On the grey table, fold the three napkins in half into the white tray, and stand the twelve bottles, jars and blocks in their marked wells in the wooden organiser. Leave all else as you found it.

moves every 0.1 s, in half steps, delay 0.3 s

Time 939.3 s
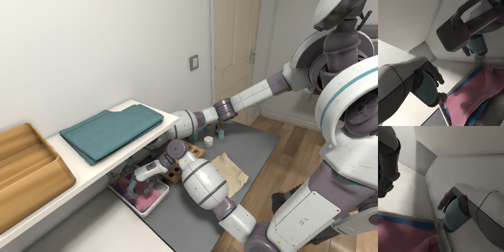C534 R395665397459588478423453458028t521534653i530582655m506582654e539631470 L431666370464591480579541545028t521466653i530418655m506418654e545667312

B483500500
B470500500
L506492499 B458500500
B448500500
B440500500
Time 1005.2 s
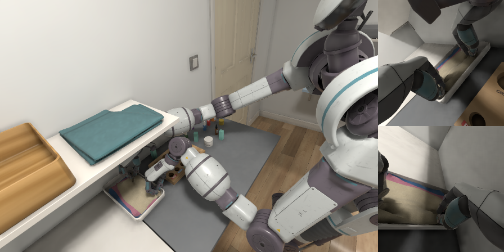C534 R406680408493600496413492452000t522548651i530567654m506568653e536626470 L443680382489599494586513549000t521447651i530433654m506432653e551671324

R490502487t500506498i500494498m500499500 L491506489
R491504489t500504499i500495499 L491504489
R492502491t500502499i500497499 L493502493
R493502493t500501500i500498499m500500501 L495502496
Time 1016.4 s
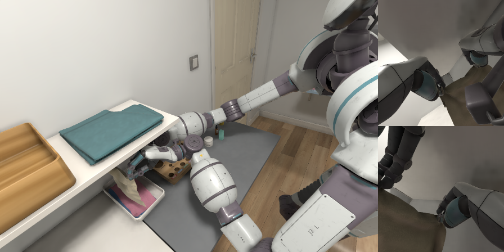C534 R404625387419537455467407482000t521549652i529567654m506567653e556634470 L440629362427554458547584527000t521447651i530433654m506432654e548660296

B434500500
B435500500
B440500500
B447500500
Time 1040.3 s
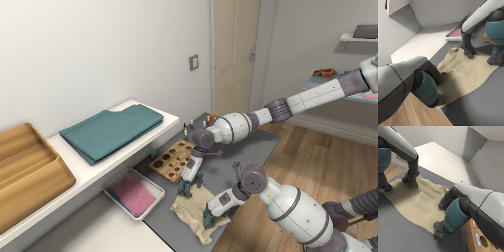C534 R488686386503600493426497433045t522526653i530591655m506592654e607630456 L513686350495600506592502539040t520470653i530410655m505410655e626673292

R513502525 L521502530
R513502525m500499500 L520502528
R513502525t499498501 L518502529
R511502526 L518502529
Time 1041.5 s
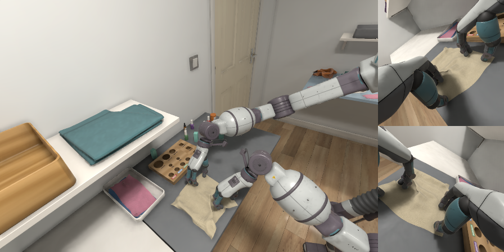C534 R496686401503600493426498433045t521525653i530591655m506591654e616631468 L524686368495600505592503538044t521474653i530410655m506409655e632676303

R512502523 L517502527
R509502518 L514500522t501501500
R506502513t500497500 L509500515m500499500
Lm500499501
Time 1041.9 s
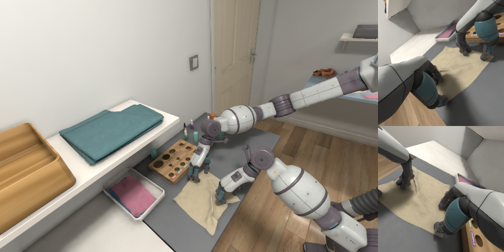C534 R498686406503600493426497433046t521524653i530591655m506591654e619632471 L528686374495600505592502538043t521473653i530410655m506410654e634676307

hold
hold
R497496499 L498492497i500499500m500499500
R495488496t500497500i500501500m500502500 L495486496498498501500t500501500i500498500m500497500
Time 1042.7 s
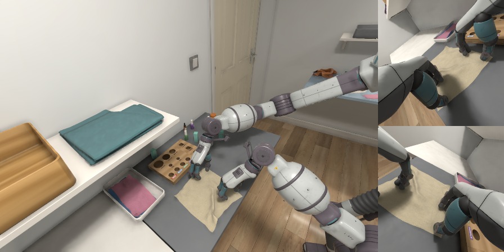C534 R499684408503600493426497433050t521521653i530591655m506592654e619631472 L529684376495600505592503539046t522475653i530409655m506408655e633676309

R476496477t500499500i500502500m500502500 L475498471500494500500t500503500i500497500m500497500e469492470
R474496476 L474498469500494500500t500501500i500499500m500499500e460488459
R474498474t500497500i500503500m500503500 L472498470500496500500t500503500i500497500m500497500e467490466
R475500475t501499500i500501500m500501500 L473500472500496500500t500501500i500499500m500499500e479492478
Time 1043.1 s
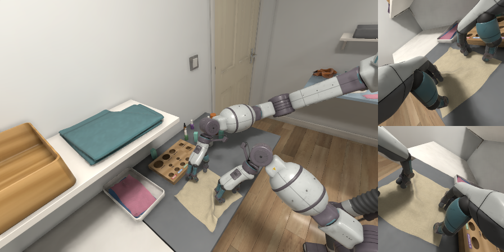C534 R495683404503600493427497432052t521522653i530594655m506594655e615630468 L525683371495600505590503543050t521477653i530407655m506406655e629675306

R479504478t501498500i500502500m500502500 L477506474500496500500t500503500i500498500m500498500e478490471
R481508484 L479508478500496500500t500502500e471486461
R484512486t500499500 L484510482500496500500e478490469
R489510490 L490510487
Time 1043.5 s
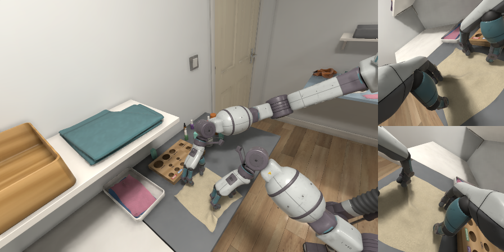C534 R490683399503600493427497432056t521520653i530596655m506596655e610629462 L520683365495600505589503546055t521479653i530404655m506404655e623673299

R495506496 L497508495
hold
hold
L500500500
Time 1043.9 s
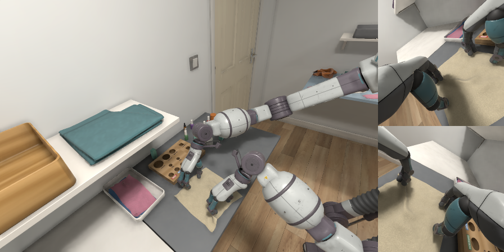C534 R487685396503600493427498432058t521519653i530597655m506597655e608629459 L517685361495600504588503548058t521481653i530403655m506403655e621672295

hold
L500502500
R500502500 L500504500
L500504500
R500502500 L500504500
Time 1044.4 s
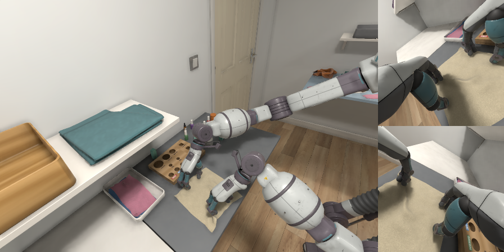C534 R487685396503600493427497432058t521519653i530597655m506597655e608629459 L517685361494600504588503548058t521481653i530403655m506403655e621672295

R500502500 L500504500
L500504500
R500502500 L500504500
R500502500 L500504500
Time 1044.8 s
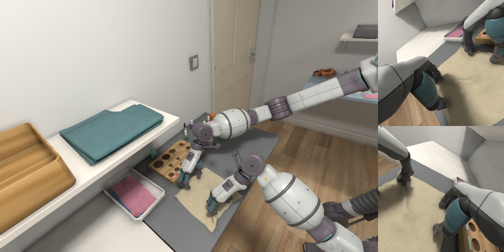C534 R487685396503600493427497432058t521519653i530597655m506597655e608629459 L517686361494600504588503548058t521481653i530403655m506403655e621672295

hold
R500502500
hold
hold
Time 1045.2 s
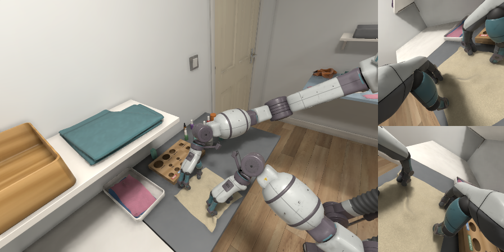C534 R487686396503600493427497432058t521519653i530597655m506597655e608629459 L517686361495600505588502548058t521481653i530403655m506403655e621672295

hold
hold
R500502500 Lt501501500
hold
hold
hold
R499504498 L498504501
Lt501501501
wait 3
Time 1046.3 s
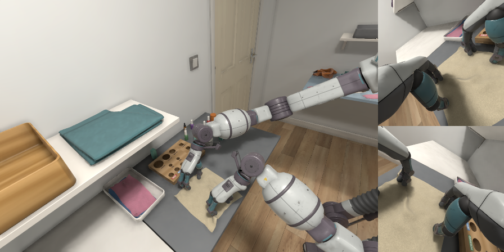C534 R487686396503600494427498432058t521519653i530597655m506597655e608629458 L516686361495600505588502548058t521481653i530403655m506403655e621672295

hold
Rt501500500
R498502501
hold
Lt502501500
L500504500
R500504500
hold
hold
R500502500 Lt502501500
Lt502501499
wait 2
R500504500 Lt501501500
hold
Lt501501501
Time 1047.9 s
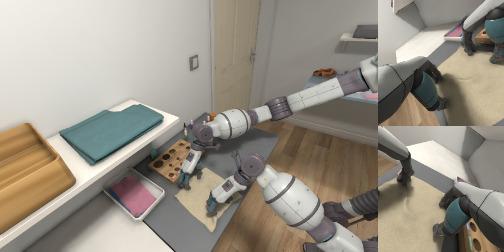C534 R487686396503600493427497432058t521519653i530597655m506597655e608629459 L516686361495600505588503548058t522482652i530403655m506403655e621672295

hold
R500502500t501500501
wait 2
Rt500503500i500497500m500497500 Lt500497500i500503500m500503500
Rt500506499i500496500m500498500 Lt500494500i500504500m500502500
Rt501513498i500492499m500496499 Lt501488499i500508499m500504499
Rt501519497i500489498m500494499 Lt501482497i500511498m500506498
Rt501516497i500490498m500494499 Lt501483497i500509498m500506498
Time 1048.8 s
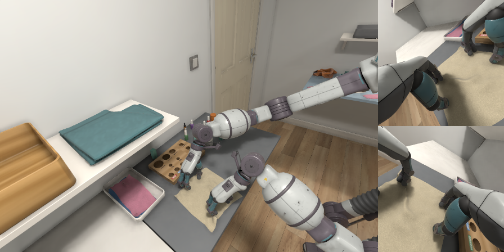C534 R487686396503600494427498432056t521519654i530596655m506596655e608629459 L516686361495600505588502547056t521481653i530405655m506404655e621672295

Rt501511498i500492499m500494499 Lt501487498i500507499m500506500
Rt500502500i500497500m500495500 Lt500496500
R500502500t499498501 L501502502t500501501i500501501m500503501
Rt499496502i500501501 Lt499503501m500503500
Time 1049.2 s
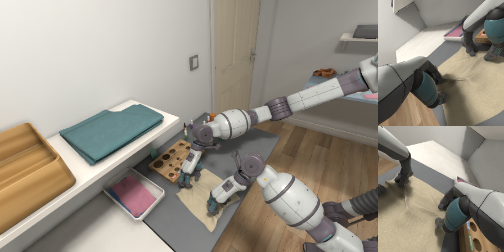C534 R487686396503600493427497432026t522539650i530583653m506589653e608629459 L516687361495600505588503548028t522462651i530417653m506411653e621672295

Rt499496502 L501504502t499504501i500499501
Rm500499501
R501504502 Lt499504501m500502500
Rt500497500 Li500499500
Rt500495500i500502500m500501500 L501506502t499506502i500497501m500500501
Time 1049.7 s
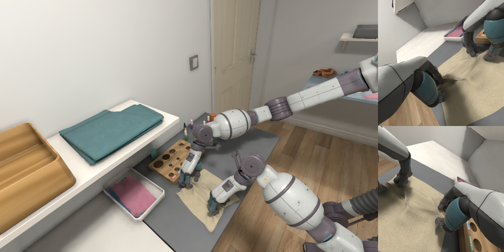C534 R487686396502600493427497432027t522537652i530583654m506585654e608629458 L516687361494600504588503548027t522463652i530417654m506414654e621672295

Rt500492501i500505501m500502500 Lt499508502i500496501m500498501
Rt500493501m500503500 L501504502i500496500
Rt500492501 Lt499510501m500497500
Rt500491501 Lt499511501m500497500
R501504502t500491501m500502500 Lt499511501
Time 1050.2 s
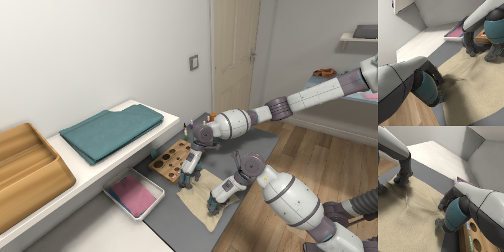C534 R487686396502600493427497432033t522534652i530587655m506587654e608629458 L516686361494600504588503548031t522465652i530413655m506414654e621672295

Rt500491502 L503504501t500511501
R501502502t500499501i500498500m500497500 Lt500503501i500502500m500504500
Rt500504500i500495499m500498500 Lt500498500i500501500m500501500
R499504503t501512498i500491498m500496499 Lt500491499i500505499m500502499
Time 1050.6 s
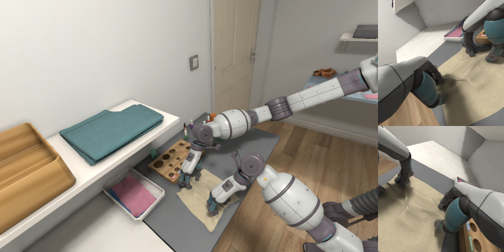C534 R487686396502600493427497432038t521530653i530587655m506589654e608629458 L516686361494600505588503548037t521469652i530412654m506411654e621672295

Rt501517496i500489497m500495498 Lt501485497i500508498m500504499
Ri500491498m500495499 Lt501485497i500508499
R499502498t500509498m500496500 L497502499t501488497i500506499m500504499
Ri500496500m500497500 Li500504500m500504500
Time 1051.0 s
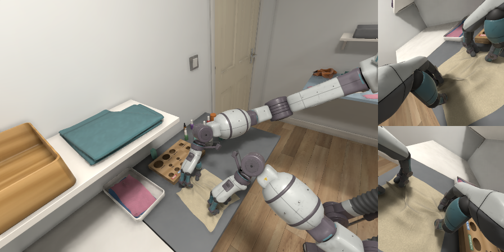C534 R487686396503600493427497432021t522540652i530578653m506585653e608629459 L517686362495600505588502548027t522464652i530418653m506414654e621672295

Rm500497500 L500502500t500496499i500504499m500504499
R501502502t500499501i500499500 L500504500t500497500m500503500
R500504500t500496502i500501501m500499501 Lt500500501i500501500
Rt499495502i500502501 L500506500t499504502i500498501
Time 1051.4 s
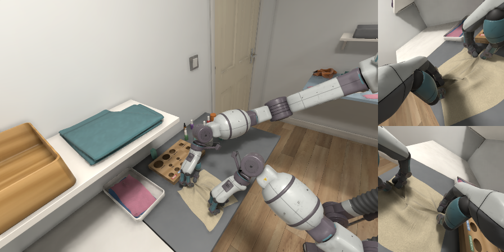C534 R487686396503600493427497432008t522548650i530572652m506580653e608629458 L516687362494600504588503548010t523452649i530424652m506419653e621672295

Rt499495501i500502501 Lt499506503i500497502m500501501
Rt500496501 Lt499506502m500500501
Ri500501501 Li500498501m500500501
Rt500497501i500501501 L503506501t500505501
Rt500496501i500502501m500501501 L503504501t499507502m500500501
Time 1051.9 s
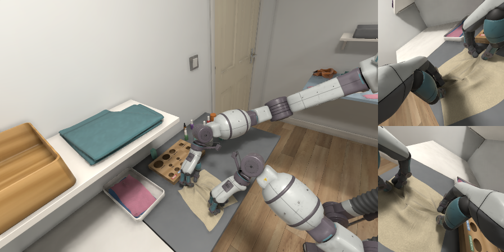C534 R487686396502600493427497432012t522543651i530574653m506578653e608629458 L516687361494600504588503548011t522453651i530423654m506421653e621672295

Rm500499501 Lt499506502i500501501m500501501
Rt500498501i500499500m500501501 Li500499501m500499501
R501502502t500505499i500494498m500499500 Lt500498500i500503499m500501500
Rt501512497i500490497m500497499 Lt501491498i500508498m500504499
Rt501513496i500491497 Lt501487496i500510497m500505498
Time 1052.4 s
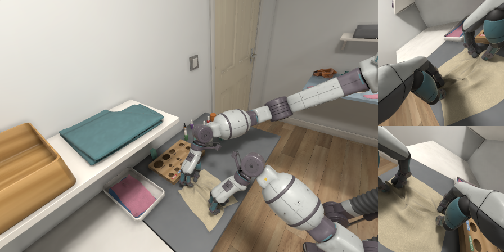C534 R487686396502600493427497432015t522542652i530576655m506578654e608629458 L516686361494600504588503548015t522457652i530422655m506421654e621672295

R500504500m500496499 L500504500
Lm500505499
R500502500i499495499 L501502502m500503500
Rm500498500 Li499504499
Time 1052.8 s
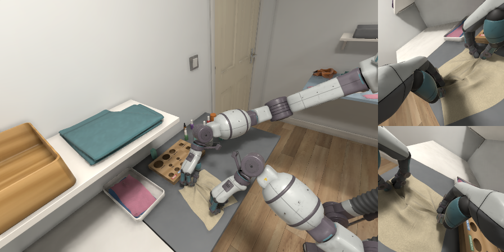C534 R487686396502600493427497432002t522550650i530569652m506576653e608630458 L516687361494600504588503548002t523449650i530429653m506423653e621672295

Rt501506499 Lt500494498i499505498m500502499
Ri500494498m500498500 L500504500m500503499
Rt501507498i500493498
Rm500498499
Rt501504499i500494498m500499500
R500504500t501507498i500492497m500498499 L500504500
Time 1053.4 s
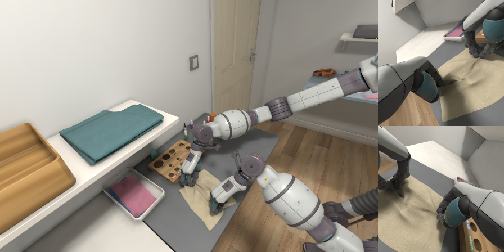C534 R487686396502600493427497432000t522551650i529569653m506573653e608629458 L516687362494600504588503548000t522448650i529429653m506426653e621672295

hold
Rt501508497
hold
Rm500498500
R500502500
hold
Ri500491497
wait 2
R498500501 L500502500
R498498501 L500500500
R500496500 L500498500
R500492500t501509497i499492497 L500492500
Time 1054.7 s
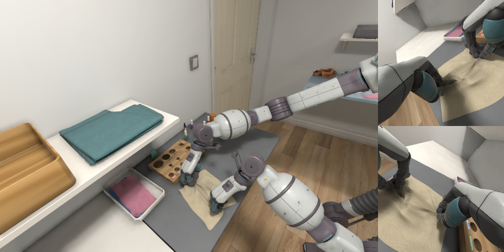C534 R487686396503600493427497432000t522551651i530568654m506571653e608629458 L516687361494600504588503548000t522448650i529429653m506426653e621672295

R500486500 L500486500
R500478500 L500478500
R500472500 L500472500
R500466500 L500466500t501494498
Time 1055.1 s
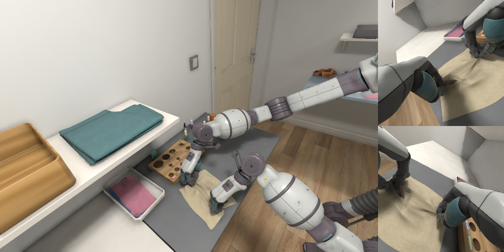C534 R487684396503600493427497432000t522552651i530568654m506570653e608629459 L516685362494600504588503548000t522448650i529429653m506427652e621672296

R500466500 L500466500
R500474500 L500472500
R500486500
R500498500
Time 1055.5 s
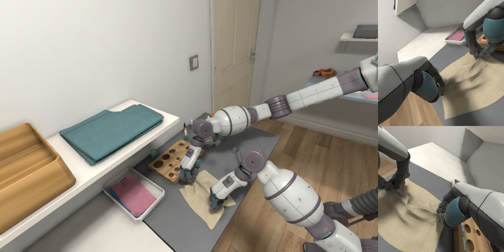C534 R487678396502600493427497432000t522552651i530568654m506570653e607627461 L517679362494600505588503548000t522448650i529429653m506427652e619671297

hold
hold
R498488501498502501500 L500488500498500501500
R497476502496504505500 L500476500496500505500
R496466500494504509500 L499464498495500508500e484494493
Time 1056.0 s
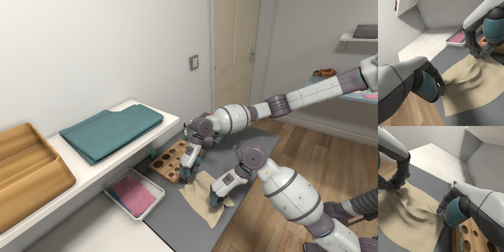C534 R487676396503600493427497432000t522552651i530568654m506570653e607627461 L516677362494600505588503548000t522448650i529429653m506427652e618671297

R494462499492506510500 L499460498494500509500e481492493
R491458496491506512500 L495454496493500511500e480490494
R487456494490506514500 L495454496493500511500e481490495
R487462494490508514500 L493458493493498511500
